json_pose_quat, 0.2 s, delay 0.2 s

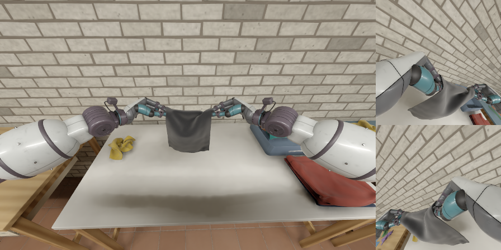R 690 -121 1175, 14 92 -36, 99 -12 7, 0, tips 20 47 152, 25 69 153, 9 56 81. L 690 105 1175, 12 -93 -36, -99 -10 -7, 0, tips 20 -48 152, 25 -70 154, 9 -56 81. Base. Head 0 38. Camera 175 0 1502, 79 0 -62, 0 -100 0
{"right": {"position": [0.690, -0.121, 1.175], "rotation": [0.353, -0.604, -0.563, -0.441], "gripper": 0.000, "thumb": [0.020, 0.047, 0.152], "index": [0.025, 0.069, 0.153], "middle": [0.009, 0.056, 0.081]}, "left": {"position": [0.690, 0.105, 1.175], "rotation": [0.357, 0.597, -0.569, 0.439], "gripper": 0.000, "thumb": [0.020, -0.048, 0.152], "index": [0.025, -0.070, 0.154], "middle": [0.009, -0.056, 0.081]}, "base": [0.000, 0.000, 0.000], "head": [-0.001, 0.663]}

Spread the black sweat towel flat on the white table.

{"right": {"position": [0.692, -0.122, 1.170], "rotation": [0.461, -0.687, -0.451, -0.334], "thumb": [0.022, 0.050, 0.151], "index": [0.024, 0.067, 0.153]}, "left": {"position": [0.693, 0.105, 1.170], "rotation": [0.462, 0.680, -0.464, 0.331], "thumb": [0.022, -0.050, 0.151], "index": [0.024, -0.069, 0.153]}}
